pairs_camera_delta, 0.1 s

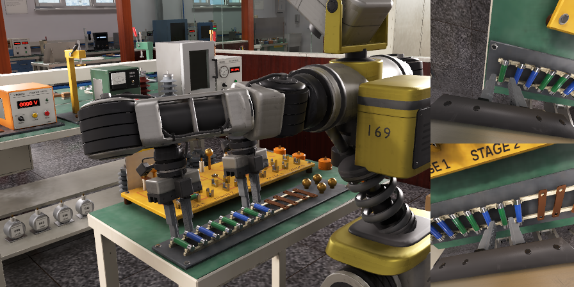R 89 140 1112, 15 98 14, 74 -20 64, 27. L -73 184 972, 15 98 14, 75 -20 63, 27. Base. Camera 483, -3 -96 -27

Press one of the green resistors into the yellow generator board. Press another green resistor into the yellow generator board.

R: position x=+1 y=+3 z=+1 | L: position x=+0 y=+3 z=+1 | base forward=+0 left=+0 turn_left=+0.0
